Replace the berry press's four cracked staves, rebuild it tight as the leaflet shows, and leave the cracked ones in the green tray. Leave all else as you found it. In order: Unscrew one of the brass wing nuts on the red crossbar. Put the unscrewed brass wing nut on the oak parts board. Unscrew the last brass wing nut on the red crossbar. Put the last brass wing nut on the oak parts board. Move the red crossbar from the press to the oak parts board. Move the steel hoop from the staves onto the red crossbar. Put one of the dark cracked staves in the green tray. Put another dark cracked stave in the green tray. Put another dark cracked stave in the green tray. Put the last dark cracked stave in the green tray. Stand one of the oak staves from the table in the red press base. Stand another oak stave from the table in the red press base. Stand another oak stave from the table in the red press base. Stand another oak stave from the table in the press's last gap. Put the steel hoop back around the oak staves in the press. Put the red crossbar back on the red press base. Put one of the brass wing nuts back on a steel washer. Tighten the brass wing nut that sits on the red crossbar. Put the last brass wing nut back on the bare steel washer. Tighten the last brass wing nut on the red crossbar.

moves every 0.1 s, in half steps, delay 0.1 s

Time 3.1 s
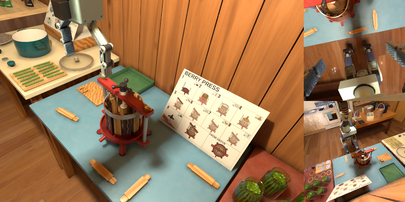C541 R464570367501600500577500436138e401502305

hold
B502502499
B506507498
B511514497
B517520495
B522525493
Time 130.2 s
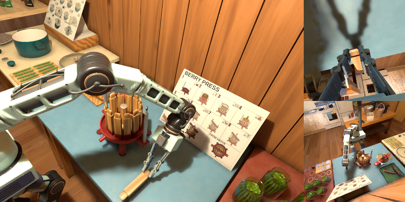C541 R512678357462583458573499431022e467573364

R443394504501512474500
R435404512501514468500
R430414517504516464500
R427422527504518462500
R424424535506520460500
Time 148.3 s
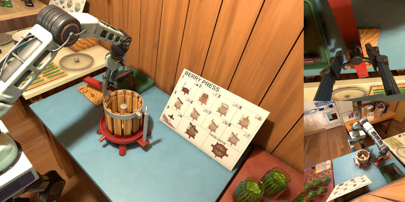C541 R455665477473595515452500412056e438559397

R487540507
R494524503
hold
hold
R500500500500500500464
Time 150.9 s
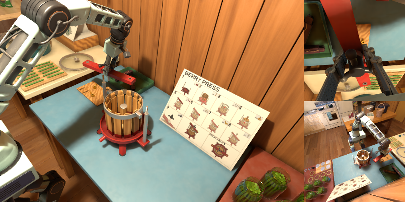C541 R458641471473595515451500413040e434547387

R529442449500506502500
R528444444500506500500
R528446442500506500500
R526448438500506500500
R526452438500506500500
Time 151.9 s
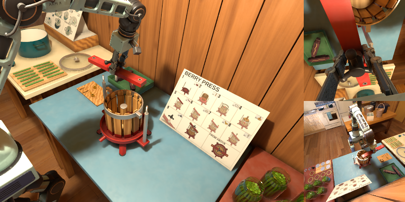C541 R472618440475595518442500419040e428533366

R515466429500508500500
R513466427500508500500
R509470427500508500500
R507474426500508500500
R505478430500508500500
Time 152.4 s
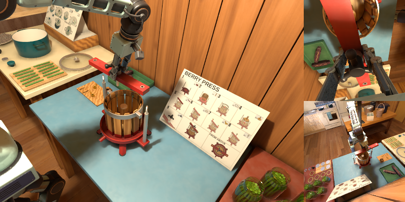C541 R476612420476595520436500423040e422527357

R504486438500508500500
R502498456500506502500
R501506474500504502500
R499502488
R498494496
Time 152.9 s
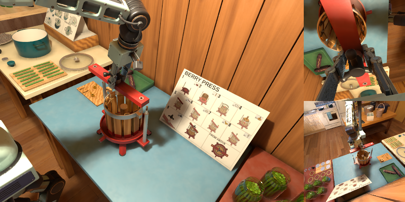C541 R477612406477595521432500427040e417524352

hold
hold
R511494511
R524498522
R529500529500500500500
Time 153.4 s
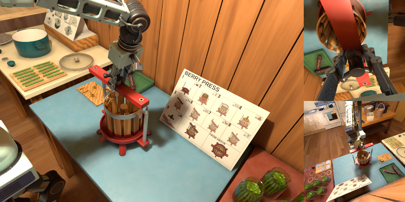C541 R478613407477595521431500427040e418525352

R526500525e533516509
R513504513e522510502
R504512500
R498516496
R498514498
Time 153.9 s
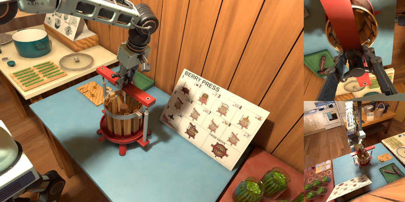C541 R483617413477595520432499427040e425528355

R498514498
R500514498
R500514498502500502500
R500510498
R498502498
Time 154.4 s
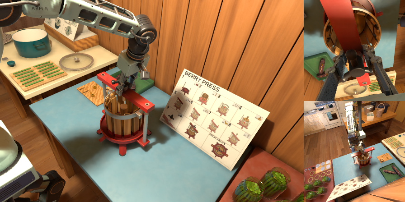C541 R483625413477595520431499427040e427529355

hold
hold
R504496498
R508494499
hold
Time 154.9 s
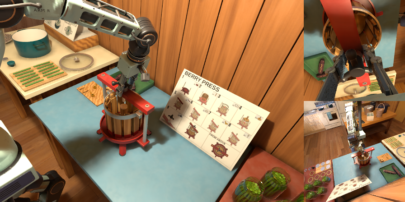C541 R483625413477595521431499427040e428530356

hold
R504494498
R498494498
R494494497
R490494497
hold
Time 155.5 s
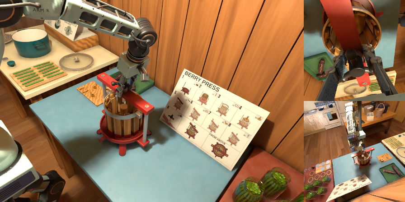C541 R483626412477595521431499427040e428529355

hold
R500490498
R502492498
R504492498
hold
hold
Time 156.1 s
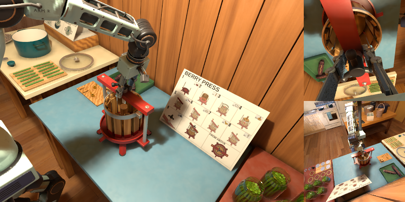C541 R483627412477595520431499427040e428530356

hold
hold
hold
R498486498
hold
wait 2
